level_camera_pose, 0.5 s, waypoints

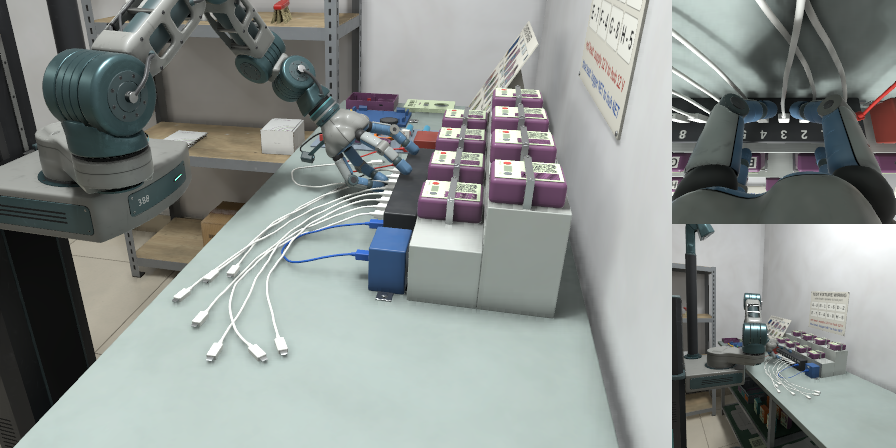R 95 423 1095, 69 70 -18, 66 -50 56, 89, tips 0 -25 157, 24 0 157, 0 83 158, -87 0 158. Base. Camera 1276, 0 44 90, 100 1 0
R524606524569570482566450556089t500500500i500500500m500500500r500500500 B500500500

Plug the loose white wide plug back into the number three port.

R523602524565574483568452556089t500501500
